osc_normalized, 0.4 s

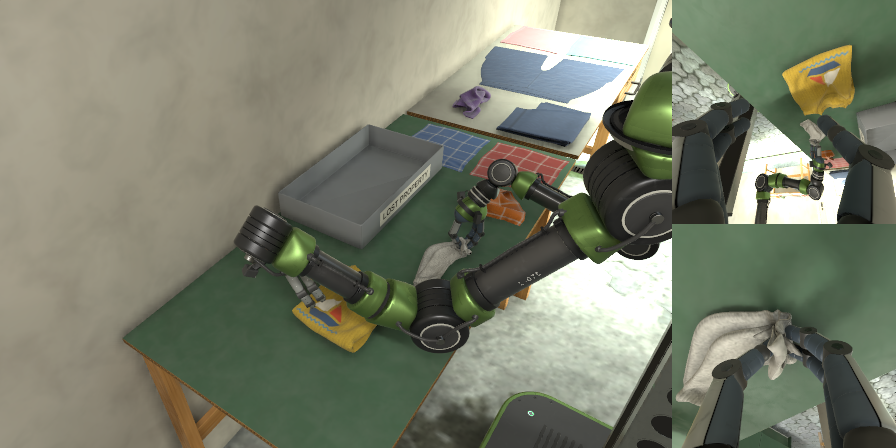R 462 -151 23, 4 6 -100, -62 -78 -7, 4, tips 0 -11 147, 12 9 148, -12 10 148. L 563 404 266, -20 -31 -93, 83 -56 1, 75, tips 0 46 145, 12 -46 147, -12 -45 146. Base. Camera 53 947 1004, 49 -61 -62, -80 -59 -4

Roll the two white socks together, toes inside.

[0.002, -0.003, 0.011, 0.000, 0.000, 0.000, 1.00, 0.000, 0.069, -0.038, 0.000, -0.024, -0.026, 0.000, -0.047, -0.029, 0.000, 0.000, 0.000, 0.000, 0.000, 0.000, -0.19, 0.000, 0.000, 0.000, 0.000, 0.000, 0.000, 0.000, 0.000, 0.000, 0.000, 0.000, 0.000]
